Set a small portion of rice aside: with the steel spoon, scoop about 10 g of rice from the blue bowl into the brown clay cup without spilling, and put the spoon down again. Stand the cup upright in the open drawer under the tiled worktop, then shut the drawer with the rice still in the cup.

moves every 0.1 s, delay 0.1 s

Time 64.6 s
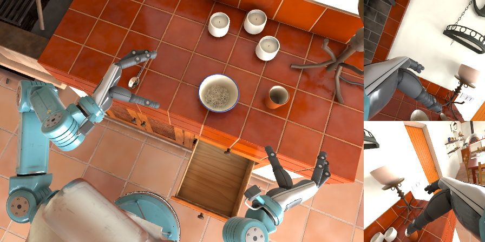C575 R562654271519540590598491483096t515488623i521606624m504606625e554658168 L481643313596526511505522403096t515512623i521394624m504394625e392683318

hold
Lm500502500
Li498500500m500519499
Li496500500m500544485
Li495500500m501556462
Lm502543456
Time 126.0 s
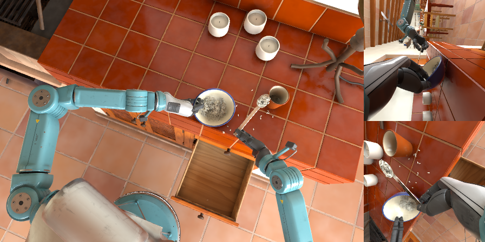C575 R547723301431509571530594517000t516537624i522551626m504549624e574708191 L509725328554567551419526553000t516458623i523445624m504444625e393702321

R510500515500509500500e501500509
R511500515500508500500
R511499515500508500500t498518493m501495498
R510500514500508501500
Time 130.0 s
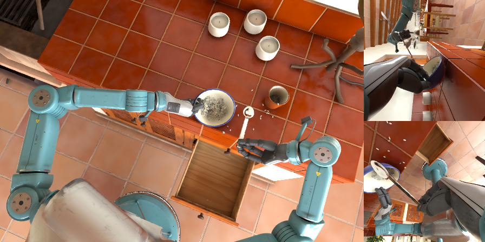C575 R540700282404507529495592462000t515536624i521549625m506549624e573705215 L509725328554567551419526553000t516458623i523445624m504444625e393702321

R481511483505486497500e502500491
R475517488504491498500e502504488
R470522493503497499500e502507487
R467524497502502499500
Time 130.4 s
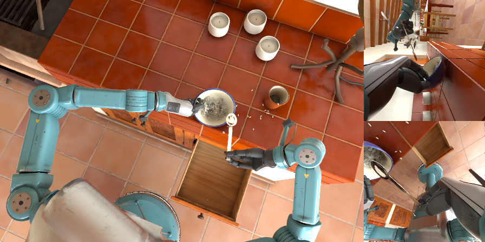C575 R532706277402509515503594467000t515536624i521549625m506549624e574706212 L509725328554567551419526553000t516458623i523445624m504443625e393702321

R472520500502504499500
R480515502
R490508501501502500500
hold
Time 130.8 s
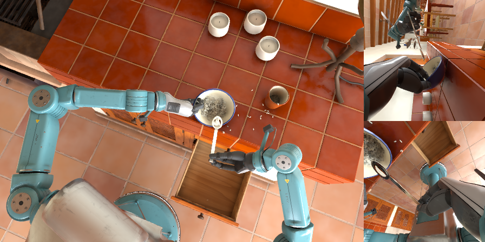C575 R521714277402509519503595469000t515536624i521549625m506549624e574709207 L509725328554567551419526553000t516458623i523445624m504444625e393702321

Rt501525490i499487495
hold
R500501501
R499506503499501501500t501525489i495489495m499491494
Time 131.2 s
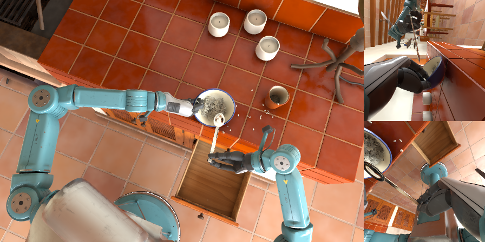C575 R521714277402509520503595469000t515536624i526548625m506550625e574709207 L509725328554567551419526553000t516458623i523445624m504444625e393702321

R498512505497501502500
R497517506497501502500
R496520507497501502500t503525490i496486494m500491495
R498519507
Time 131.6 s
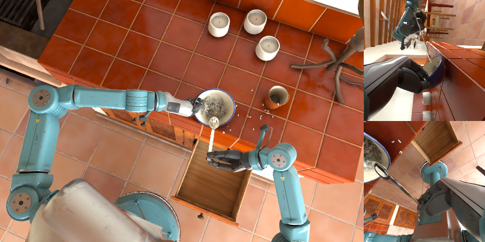C575 R520719279402507521500594466000t515537624i523551626m505550624e574711208 L509725328554567551419526553000t516458623i523445624m504444625e393702321

R500516507500501500500
R500514507502501499500
R500513508503500499500
R501512510504500499500
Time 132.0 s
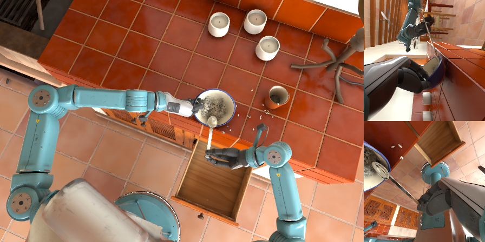C575 R520726282403507522499594466000t516537624i522551626m505550624e574714209 L509725328554567551419526553000t516458623i523445624m504443625e393702321

R501511511505500499500
R501512510508500498500
R501514510510501497500
R501513508511501497500
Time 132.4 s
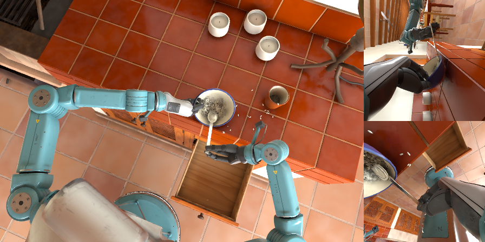C575 R520732287403507523502597477000t515537624i522550626m505550624e573717210 L509725328554567551419526553000t516458623i523445624m504443625e393702321

R501510508512500497500
R501509508513500497500
R502509508513500496500
R502508508512501497500
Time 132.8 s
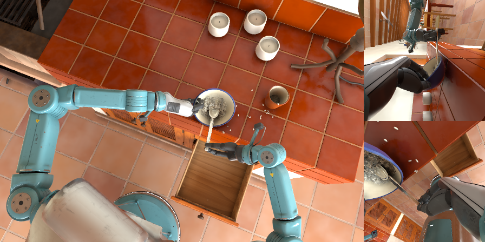C575 R521737291403508524507600496000t515537624i522550626m505550624e573719208 L509725328554567551419526552000t516458623i523445624m504444625e393702321

R502505510511501497500
R502504510510500498500e500500500
R502502510509500498500
R502501509507500498500
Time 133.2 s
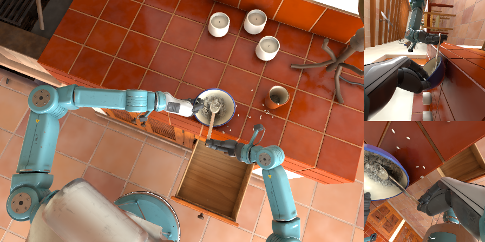C575 R522738295404508525511599511000t515537624i522550626m505550624e573719207 L509725328554567551419526552000t516458623i523445624m504444625e393702321

R501500508506500498500
R500498505506500499500 Lt506473486m501514492
R500497502505500499500
R499497501504501499500 Lm500513493
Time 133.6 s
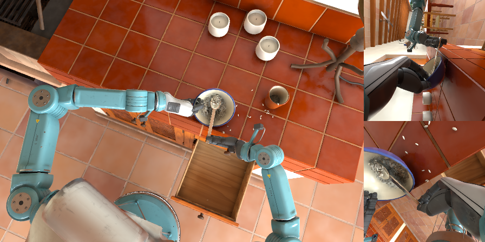C575 R522738297404508526513597519000t515537624i522550626m505550624e572720208 L509725328554567551419526553000t517458623i523445624m507444625e393702321

R499497500504500499500 Lm498511494
R499498499506500499500
R498500498507500498500 Lm500513493
R497501497507500498500 Lt507473487m501514492
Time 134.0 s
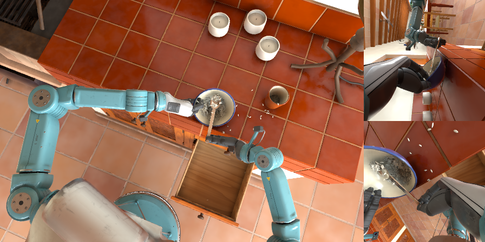C575 R521737297404508527515595527000t515537624i522550626m505550624e573720205 L509725328554567551419526553000t516458623i523445624m504444625e393702321

R498500497506500499500
R498500494504500499500
R498500493
R500501498 Lt506472486m500513493
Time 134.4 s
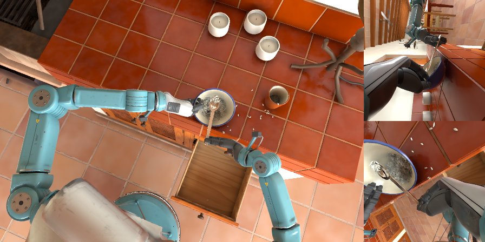C575 R520737295404508527517593532000t515537624i522550626m505550624e573719201 L509725328554567551419526553000t517458624i523445624m505444624e393702321

R501499504499500501500t502524491i497482492m500492497
R499493500495500502500
R497487492491500502500
R495483492488500502500
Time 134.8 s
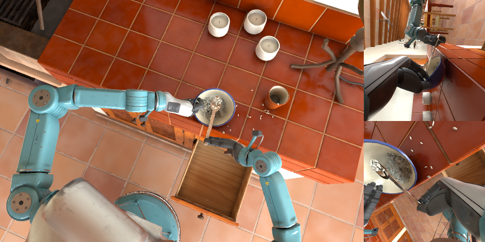C575 R520735294404508527515595526000t515536625i522550625m505550625e573718203 L509725328554567551419526553000t516458624i523445624m504444625e393702321

R495483497487500503500
R501485499489500503500
R508489498493500502500
R503494499496499501500
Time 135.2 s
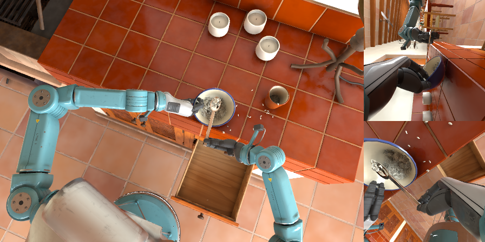C575 R520729293404508526511599511000t515536625i522549625m505549625e573717207 L509725328554567551419526553000t516458624i523445624m504444625e393702321

R494498501499499501500
R496501501501500500500
R504502499502500499500
R505500496502500499500
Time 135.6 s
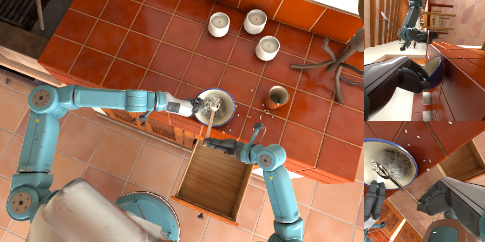C575 R520728293404508525511599510000t515536625i522549625m505549625e573716208 L509725328554567551419526553000t516458624i523445624m504444625e393702321

R501497493502500500500
R499495490
R500494489501500500500
R500493488
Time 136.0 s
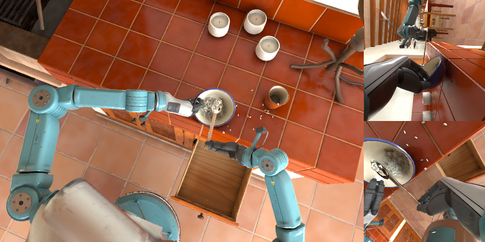C575 R520727289404508525511599512000t515536625i522549625m505549625e574715203 L509725328554567551419526553000t516458624i523445624m504444625e393702321

R499493489502500499500
R499494490
R500495493
R500497496
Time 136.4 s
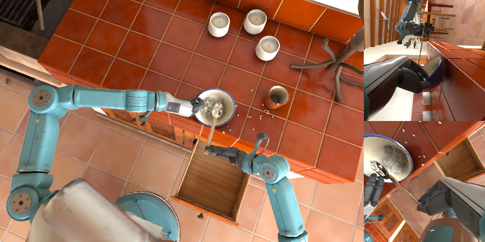C575 R520724285404508526512598514000t515536625i522549625m505549625e574713199 L509725328554567551419526553000t516458624i523445624m504444625e393702321

Rt503525490i497484493
hold
hold
hold
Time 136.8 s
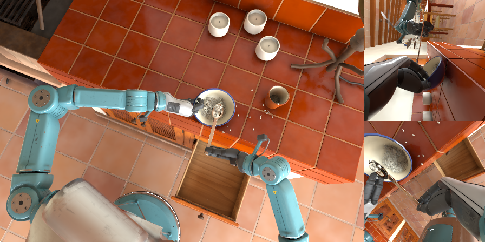C575 R520724285404508526512598514000t515536625i523549625m505550625e574713198 L509725328554567551419526553000t516458624i523445624m504444625e393702321

hold
hold
Rm500491495
hold
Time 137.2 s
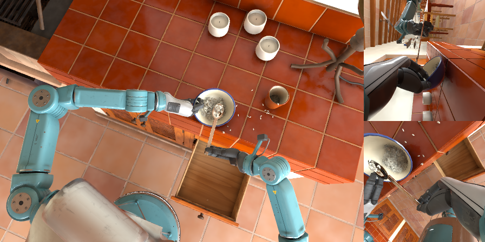C575 R520724285404508525512598514000t515536625i523549625m504550625e574713198 L509725328554567551419526553000t516458624i523445624m504444625e393702321

R502500500501501500500
R505500499501502500500
R508499498500503500500
R510499498499505500500
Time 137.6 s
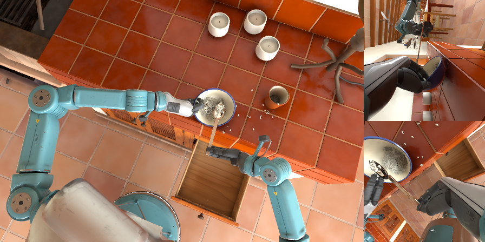C575 R522724284404508528513598514000t515536625i523549625m504549625e575712196 L509725328554567551419526553000t516458624i523445624m504444625e393702321

R512499499499506500500
R514499500500507500500
R515498501500508501500
R515498503500508501500
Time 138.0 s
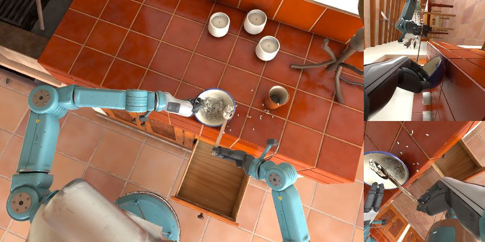C575 R527723285407508536514598512000t515536625i523549625m504549625e575710193 L509725328554567551419526553000t516458624i523445624m504444625e393702321

R514499505500508500500
R514499507499508500500
R514499509499509500500
R513499511500509500500
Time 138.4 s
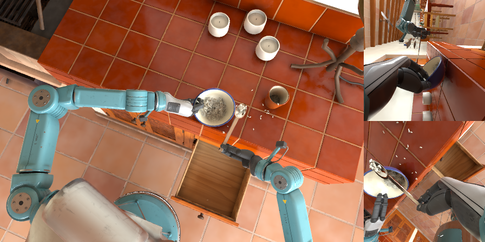C575 R533723287412508547514599510000t515536625i523549625m504549625e574709190 L509725328554567551419526553000t516458624i523445624m504444625e393702321

R513500513500509500500
R513500515500510500500
R513499516499510500500
R513499516499510500500
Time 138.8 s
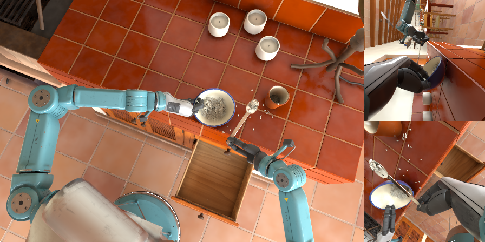C575 R539723294420508559515599507000t515536625i523549625m504549625e575709191 L509725328554567551419526553000t516458624i523445624m504444625e393702321

R513500516500510501500
R513500516500509501500
R514500517500509500500t503525489m501490494e500500509
R514500518500510500500e500500510
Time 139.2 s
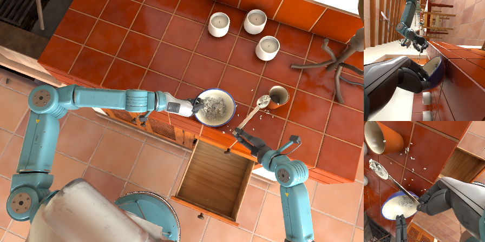C575 R546723302429508570515599504000t515536625i523549625m503549625e575710196 L509725328554567551419526552000t516458624i523445624m504444625e393702321

R514499517500510500500e500500510
R513500516499509500500
R511499514499508501500
R508497511498506502500
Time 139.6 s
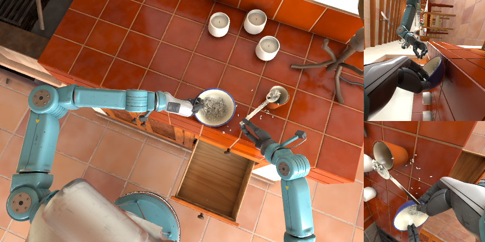C575 R552722309439508579514599501000t516536625i523549625m502548624e575711200 L509725328554567551419526552000t516458624i523445624m504444625e393702321

R505493507496504505500
R502490503494502509500
R501486501492501512500
R501484501490500514500
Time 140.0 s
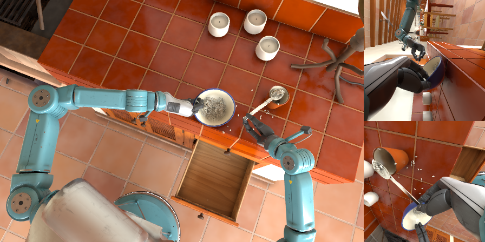C575 R554718311441508581502600492000t516536625i523549625m502548624e574711205 L509725328554567551419526553000t516458624i523445624m504444625e393702321

R501483502489500514500t502526489i496484492m503490494
R502483502490500514500
R504483503490500515500
R505482503490500515500t501525490m502492495
